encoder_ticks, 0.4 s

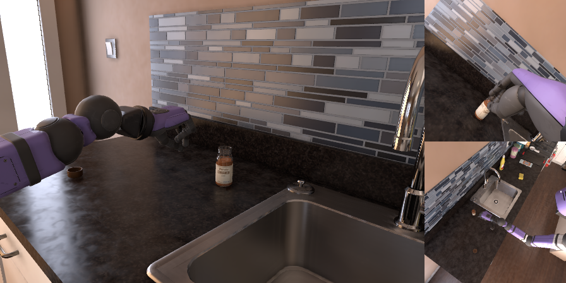R joints -2 13 97 -3 -36 1, 655 53 130, 60 5 -80, 80 6 60, 4, tips 15 37 124, 24 63 123, 6 49 121, -9 31 78, -18 32 70. Torso joints 371. Camera 190 -484 341, 70 66 -28, 69 -72 2
2022,2200,3149,2018,1638,2058,4,15,37,124,24,63,123,6,49,121,-9,31,78,-18,32,70,371

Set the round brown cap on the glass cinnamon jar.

2022,2200,3149,2017,1638,2058,63,15,-10,122,16,103,119,6,37,87,-9,31,78,-18,32,71,371
